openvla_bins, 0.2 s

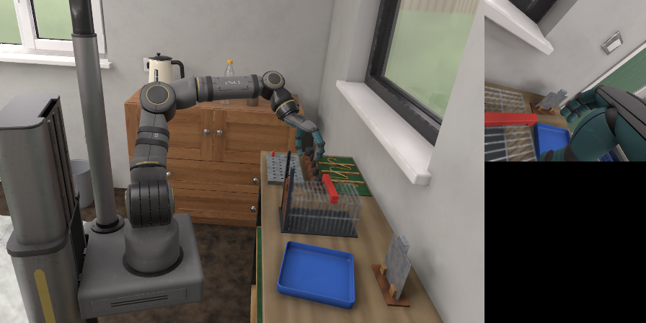R 183 -22 993, 13 96 25, 64 11 -76, 52, tips 12 7 104, 18 72 105, 4 71 105. Base. Camera 621, 6 -90 -43

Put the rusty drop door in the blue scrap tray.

116 125 127 142 154 125 165 128 128 128 128 128 128 128 128 128 128 128 128
